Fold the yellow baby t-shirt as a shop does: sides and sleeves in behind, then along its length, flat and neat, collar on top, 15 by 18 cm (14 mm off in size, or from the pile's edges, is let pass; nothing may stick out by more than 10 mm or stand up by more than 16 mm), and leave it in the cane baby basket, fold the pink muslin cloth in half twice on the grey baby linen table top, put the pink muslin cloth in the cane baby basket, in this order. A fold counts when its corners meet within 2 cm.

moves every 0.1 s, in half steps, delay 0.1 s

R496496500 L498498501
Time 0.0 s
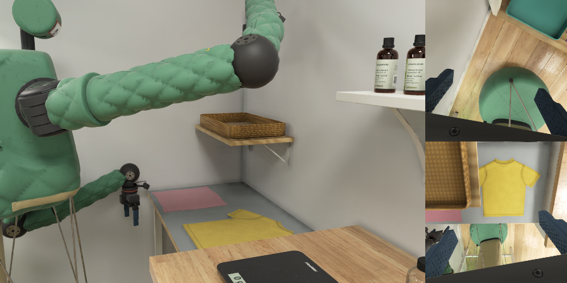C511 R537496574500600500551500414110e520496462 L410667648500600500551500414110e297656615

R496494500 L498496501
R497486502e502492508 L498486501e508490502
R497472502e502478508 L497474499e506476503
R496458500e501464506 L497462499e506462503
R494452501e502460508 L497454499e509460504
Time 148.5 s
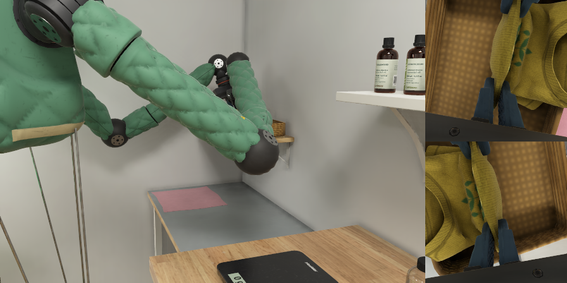C511 R533547611519593533591471530008e525550479 L525547634535593486409530470008e400563624

R497496502 L497498502
R495496503
L495496503
hold
hold
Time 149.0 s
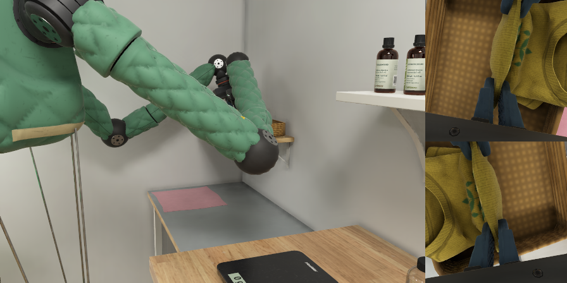C511 R533547612519593532591471530008e525550480 L525547635535593486409530470008e400562624

hold
R497498499 L497498499501500502500
hold
hold
hold
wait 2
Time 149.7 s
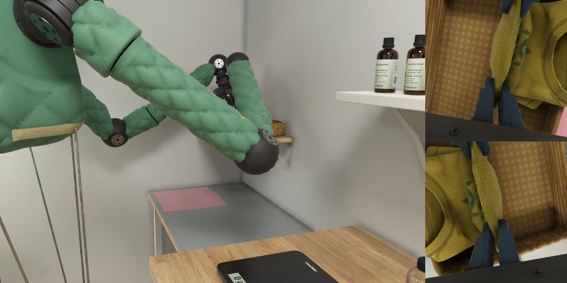C511 R533547612519593532591471530008e525550480 L525547635534593486409529470008e400562625

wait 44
R501500502498500501500 L501498502498500501500e511486508
R506502503497500504500 L506502503497500504500e512478516
R510504506497500506500 L510504506498500505500e515472522
R513506507497500506500 L512506505498500505500e516470521
R515506506497500506500 L515508506497500506500e521472513
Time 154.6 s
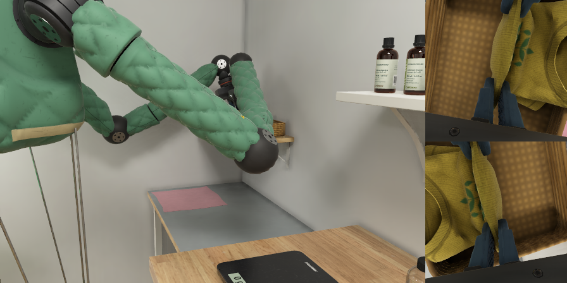C511 R535549613516594531592474531008e525550481 L527549636532594485408526470008e400560627

R516506505498500508500 L515506506498500508500
R516508505498500508500 L516508505498500508500
R517508506498500508500 L517506506498500508500
R517508506498500508500 L518508508496500509500
R518508508498500508500 L518508508496500509500
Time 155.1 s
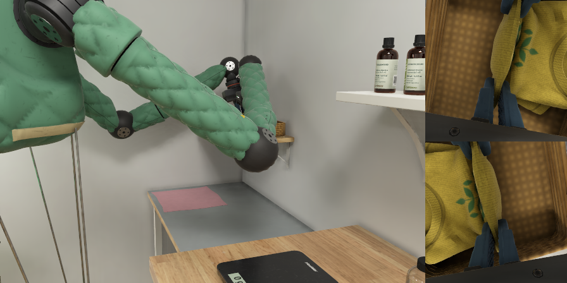C511 R541551614510595529593481531008e525549483 L533551637525595483407519469008e405555629

R518508508498500508500 L517510506496500509500
R518508508496500509500 L517508506498500508500
R517506506496500509500 L517508506498500508500
R516506507498500508500 L516506507498500508500
R517506506498500508500 L516504507498500508500
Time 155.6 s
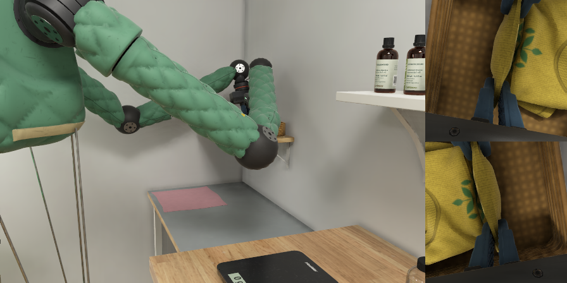C511 R546554616502597526594490532008e525548486 L538555639517596480406510469008e412549628

R515506506498500508500 L515506506498500508500
R514506504497500506500 L515506506498498505500
R512506505498500505500 L513504507498498505500
R510504506498500505500 L510502506498500505500
R507502505498500505500 L507502505498500505500
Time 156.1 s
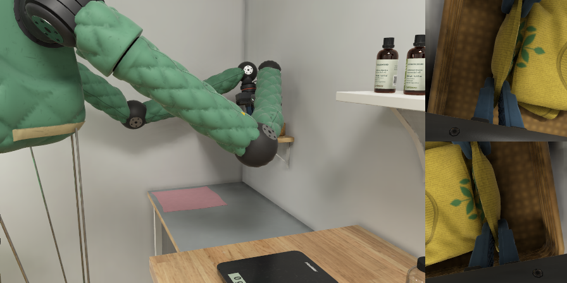C511 R551557618496597524595496532008e525547488 L543557641511597478405504468008e418544627

R506502503497500504500 L506502503498500505500
R506500503497500504500 L505500502
hold
L498500501
L496500500500500500500
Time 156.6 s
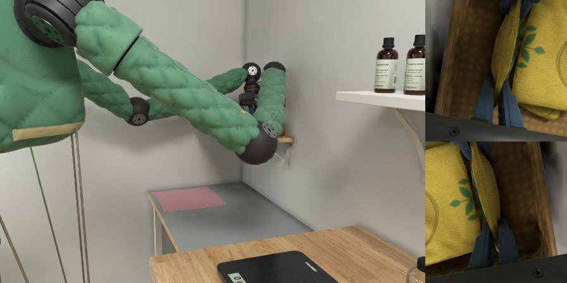C511 R553558618492597523595500532008e525546490 L545558641508597477405500468008e421541627

L496498500
hold
R498498501500500500505 L497498499500500500506
L500498500
R501498502500500500511 L501498502500500500508
L501496502
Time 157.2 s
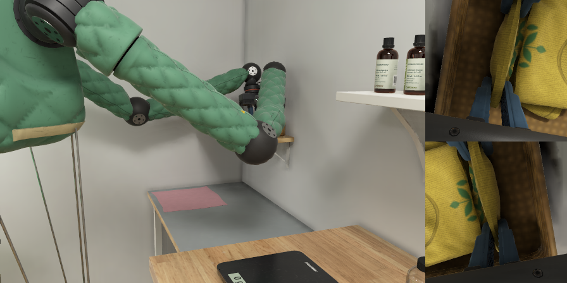C511 R553558618492597523595500532011e525546490 L545558641508597477405500468014e421541627

R501496502501500497505 L501496502500500500506
R501496502 L501494502501500497500
R503496501501500497500 L501494502
R501496502501500497500 L501496502501500497500
R501496502501500497500 L502496499501500497500
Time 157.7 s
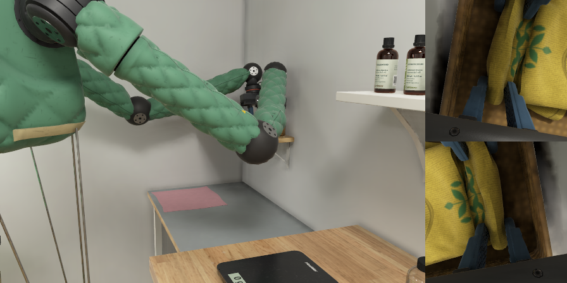C511 R554558619493597523595499532024e526546490 L546558642508597477405501468024e422540627

R500496500503500496500 L500496500502500495500
R500494500502500495505 L498494501502500495505
R500492500 L498492501
R499488503502500495500 L503490501502500495500
R502488503502500495497 L504488503502500495497
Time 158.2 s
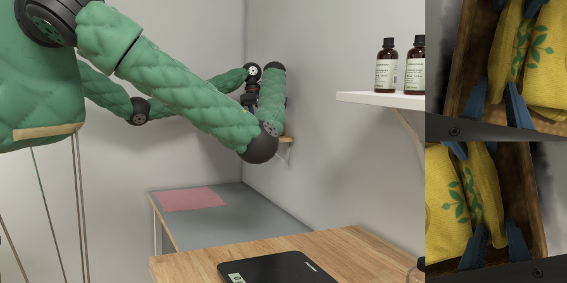C511 R555557619496597524595496532029e526545490 L547557642511597478405504468029e421540627

R502486503503500494500 L504486503502500495500
R504482503503500494497 L503482501502500495500
R503482501503500494500 L503482501502500492500
R503480501502500495500 L501480502502500492500
R500480500502500495500 L498480501502500495500
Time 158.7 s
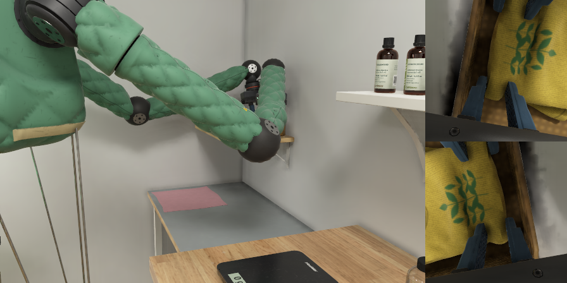C511 R557554620501596526594490532026e527544489 L549554643516597480406509468026e421540627

R498478501502500495500 L497478499502500495500
R496480500502500495500 L497478499
R496478500 L497478499501500497500
R497476499501500497500 L497478499501500497500
R497474499501500497500 L495476498502500495500
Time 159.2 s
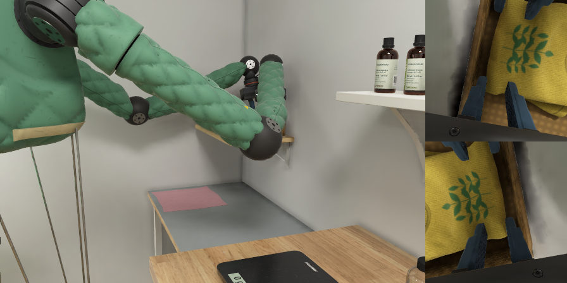C511 R557550620505596527594486532026e528543489 L549550643520596481406514468026e421540628

R495474498500500496500 L495474498
R493474499 L493472499501500497500
R493474499501500497500 L493472499
R492472498 L492472498501500497500
R492474498 L492476498
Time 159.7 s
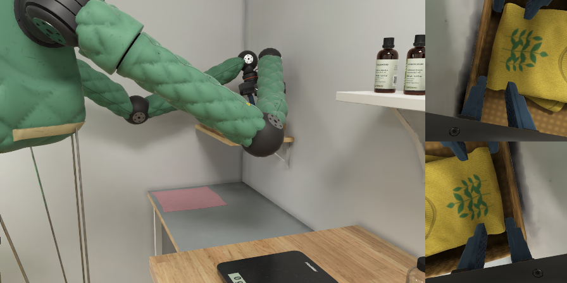C511 R557544620507596528593484532026e529541490 L549544643523596482406516469026e420539629

R495482498502500499500 L495484498
L496492500
hold
hold
R475498496498500501503 L481498504498500501500
